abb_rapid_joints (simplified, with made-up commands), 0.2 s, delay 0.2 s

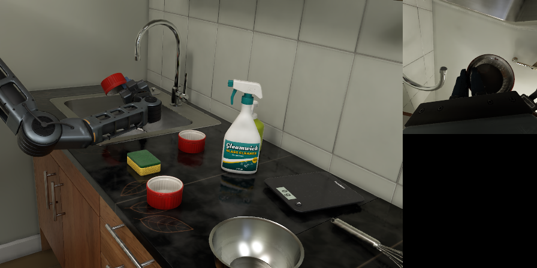R joints 100 47 -78 86 143 -75 -112, 743 -279 994, 58 80 15, -69 58 -43, 12. Torso joints 342. Camera -457 -1036 1370, 87 32 -37, 37 -92 8
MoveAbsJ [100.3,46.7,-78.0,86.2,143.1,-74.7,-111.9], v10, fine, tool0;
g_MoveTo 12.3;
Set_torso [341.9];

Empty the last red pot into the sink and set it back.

MoveAbsJ [100.9,47.2,-78.5,87.6,141.5,-73.5,-111.2], v30, fine, tool0;
g_MoveTo 0.2;
